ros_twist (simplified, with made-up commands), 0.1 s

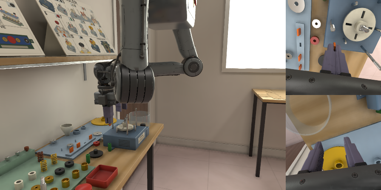R 282 -187 103, 0 0 -100, 18 98 0, 45. L 234 50 112, -3 -3 -100, -100 1 3, 3. Base. Camera -174 819 383, 31 -93 -19, -95 -31 -1

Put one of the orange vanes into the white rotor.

right_twist: {linear: {x: 0.000, y: 0.000, z: 0.000}, angular: {x: 0.00, y: 0.00, z: 0.00}}
right_gripper: {position: 0.045}
left_twist: {linear: {x: -0.141, y: -0.068, z: -0.027}, angular: {x: 0.13, y: -0.09, z: 0.01}}
left_gripper: {position: 0.000}
cmd_vel: {linear: {x: 0.000, y: 0.000}, angular: {z: 0.00}}
